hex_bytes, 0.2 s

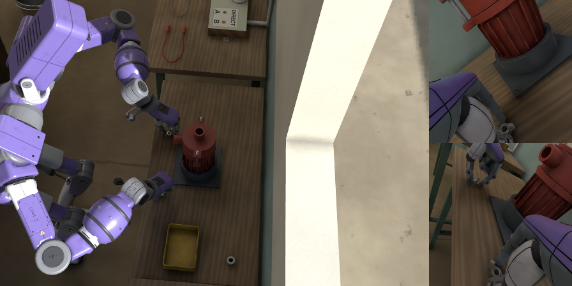R -116 1627 834, 3 100 4, 63 -5 78, 12, tips 16 26 124, 16 62 125, 6 45 66, -10 42 58. L -98 1627 1073, 5 100 -1, -98 5 17, 10, tips 14 -28 124, 16 -62 125, 7 -44 66, -10 -43 58. Base. Camera 2404, 3 84 54, 100 -4 0

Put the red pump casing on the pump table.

80080F6E7800800800B647F27B18017FE86780080080D8298007F38368007F3700800800800B9A7F38528007F47967FF80080080D800810842800800800
